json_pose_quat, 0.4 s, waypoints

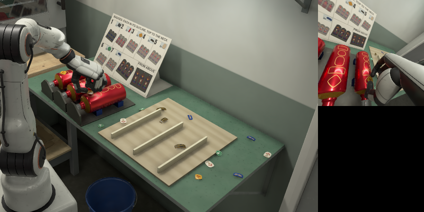R 453 302 106, 2 -1 -100, 91 -42 2, 6, tips 24 48 154, 25 86 156, 9 64 89, -14 61 80, -31 59 72. Base. Camera -172 -921 949, 53 65 -55, 80 -60 7
{"arm": {"position": [0.453, 0.302, 0.106], "rotation": [0.006, 0.842, 0.539, 0.005], "gripper": 0.006, "thumb": [0.024, 0.048, 0.154], "index": [0.025, 0.086, 0.156], "middle": [0.009, 0.064, 0.089], "ring": [-0.014, 0.061, 0.080], "little": [-0.031, 0.059, 0.072]}, "base": [0.000, 0.000, 0.000]}

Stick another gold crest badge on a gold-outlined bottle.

{"arm": {"position": [0.453, 0.303, 0.098], "rotation": [0.003, 0.845, 0.535, 0.009], "gripper": 0.010, "thumb": [0.024, 0.044, 0.154], "index": [0.025, 0.089, 0.156], "ring": [-0.015, 0.060, 0.080], "little": [-0.030, 0.059, 0.072]}}
